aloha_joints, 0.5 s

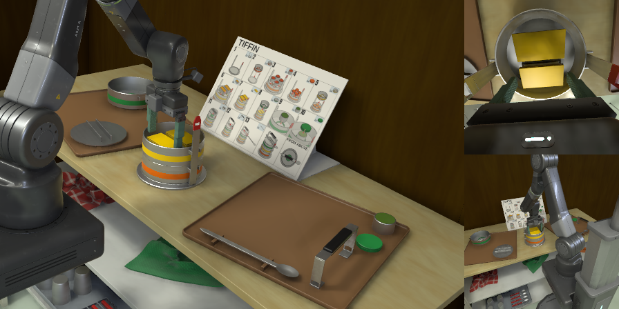R joints -17 34 103 0 43 18, 467 59 878, 0 0 -100, -1 -100 0, 96. Torso joints 434. Base. Camera -431 -1011 1552, 65 60 -46, 71 -69 10
[-0.304, 0.587, 1.806, -0.004, 0.746, 0.322, 0.88, 0.434, 0.000, 0.000, 0.000]

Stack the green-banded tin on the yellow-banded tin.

[-0.478, 0.494, 1.788, -0.005, 0.855, 0.310, 0.88, 0.434, 0.000, 0.000, 0.000]
